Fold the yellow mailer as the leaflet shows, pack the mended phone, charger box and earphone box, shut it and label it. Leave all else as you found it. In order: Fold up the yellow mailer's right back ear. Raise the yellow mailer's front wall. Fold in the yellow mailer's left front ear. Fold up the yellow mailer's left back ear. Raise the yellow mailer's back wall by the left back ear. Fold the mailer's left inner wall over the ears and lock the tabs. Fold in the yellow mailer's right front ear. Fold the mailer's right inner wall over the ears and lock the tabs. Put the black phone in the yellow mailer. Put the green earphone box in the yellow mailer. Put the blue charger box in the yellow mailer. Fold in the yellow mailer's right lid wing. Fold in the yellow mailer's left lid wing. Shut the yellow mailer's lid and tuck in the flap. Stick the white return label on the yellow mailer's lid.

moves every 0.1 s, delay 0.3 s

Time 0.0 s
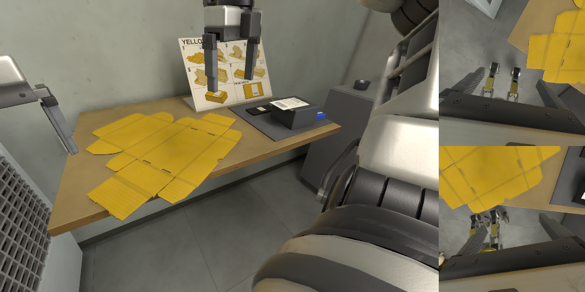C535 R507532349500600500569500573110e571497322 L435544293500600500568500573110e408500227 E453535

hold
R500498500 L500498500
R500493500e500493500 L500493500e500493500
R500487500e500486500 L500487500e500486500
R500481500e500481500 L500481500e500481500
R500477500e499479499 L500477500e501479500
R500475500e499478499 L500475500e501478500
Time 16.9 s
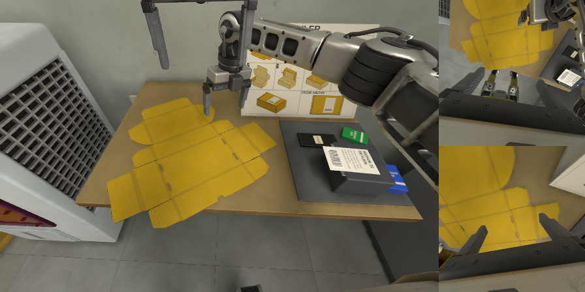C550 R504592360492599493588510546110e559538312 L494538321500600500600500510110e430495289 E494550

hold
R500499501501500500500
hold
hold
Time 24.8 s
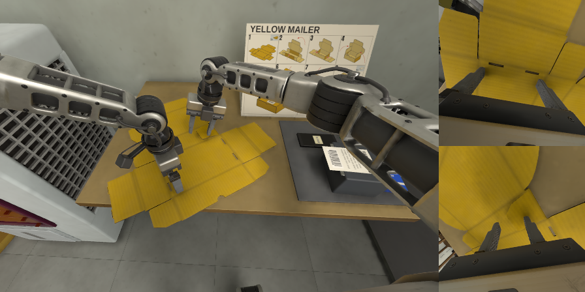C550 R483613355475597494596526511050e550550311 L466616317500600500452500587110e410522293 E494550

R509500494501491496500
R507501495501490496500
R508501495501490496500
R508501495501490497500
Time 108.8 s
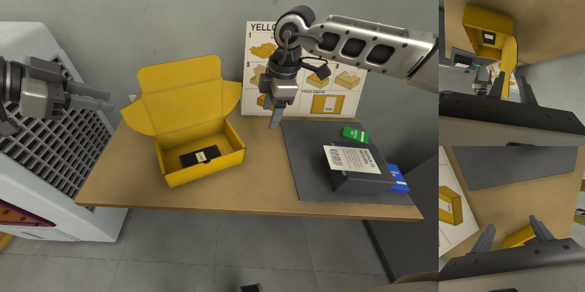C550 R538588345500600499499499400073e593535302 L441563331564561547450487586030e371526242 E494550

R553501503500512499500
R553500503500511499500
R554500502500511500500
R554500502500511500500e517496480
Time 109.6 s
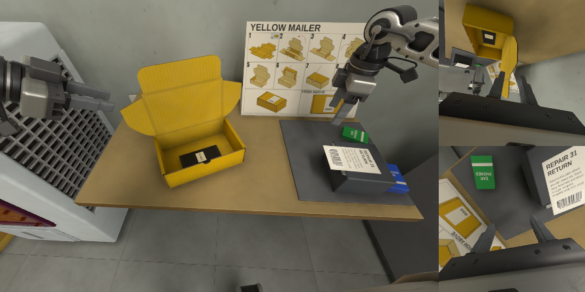C550 R585588349500600500465499406073e613535284 L441563331564561547450487586030e371526242 E494550

R544521501500510500500
R527536501
R510544501500502499500
R501530501
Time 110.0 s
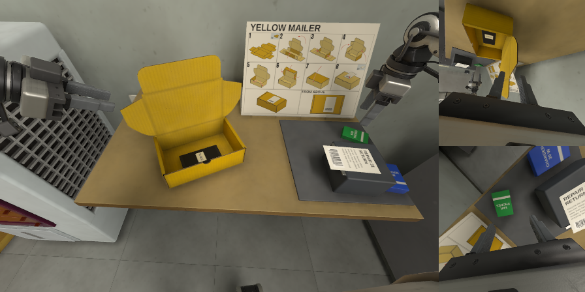C550 R607591349499600499450499413073e617535278 L441563331564561547450487586030e371526242 E494550

R499511500
hold
hold
R500510502500499500500
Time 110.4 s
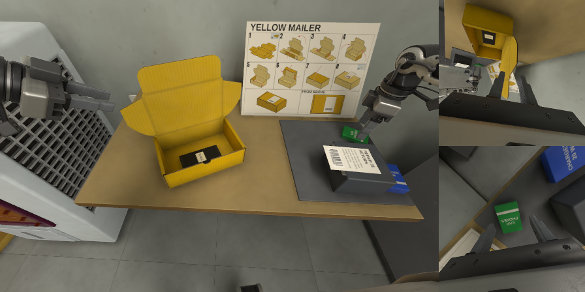C550 R612605349500600499447499415073e616539279 L441563331564561547450487586030e371526242 E494550

R500520503500498500500
R500522502
R500517501
R500509500
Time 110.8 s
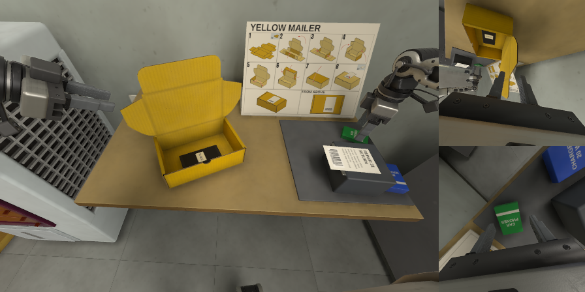C550 R612608350500600499448499415073e616540279 L441563331564561547450487586030e371526242 E494550

R500502500
hold
R500500500501500500497
R500500500
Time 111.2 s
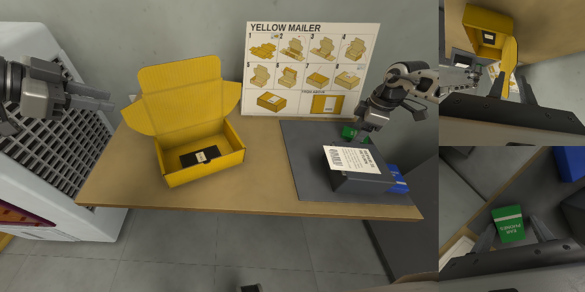C550 R612614350500600499449499414073e615543280 L441563331564561547450487586030e371526242 E494550

R500500499500500500497
hold
R500500500500500500497
hold
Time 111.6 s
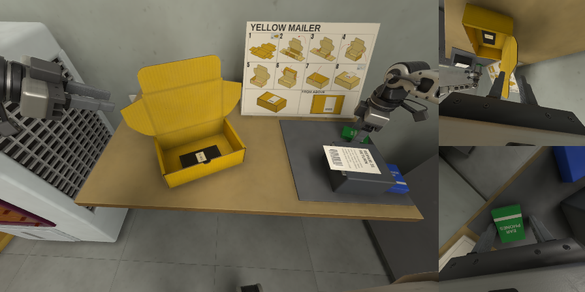C550 R612614350500600500449500414067e615542280 L441563331564561547450487586030e371526242 E494550

R500500500500500500497
hold
R500500500500500500497
hold
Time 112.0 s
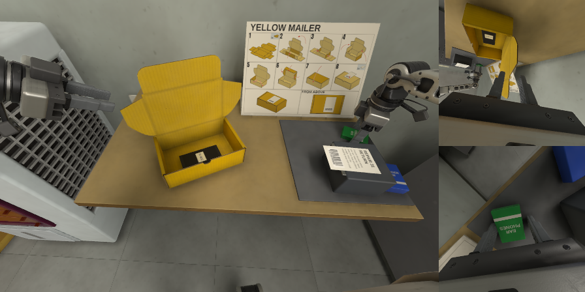C550 R612614350500600500449500414061e615542280 L441563331564561547450487586030e371526242 E494550

R500500500500500500497
hold
R500500500500500500497
hold
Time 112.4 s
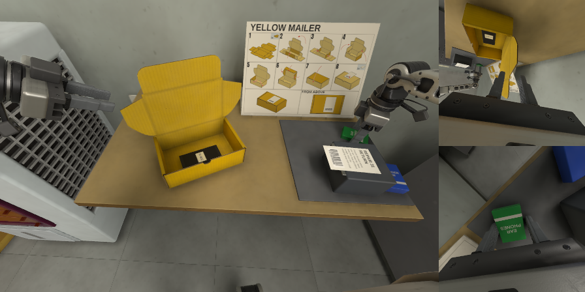C550 R612614350500600500449500414055e615542280 L441563331564561547450487586030e371526242 E494550

R500500500500500500497
hold
R500499500
R500491500
R500481500
R500468500
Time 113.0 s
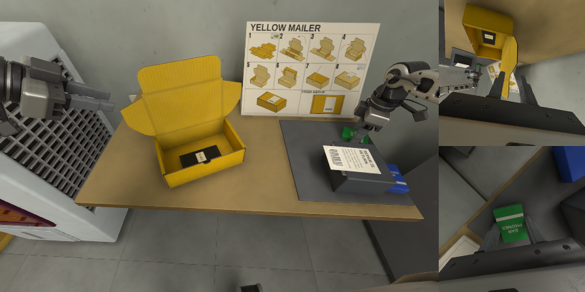C550 R612614350500600500449500414051e615542280 L441563331564561547450487586030e371526242 E494550

R500458500
R500452501
R500454500
R499471500
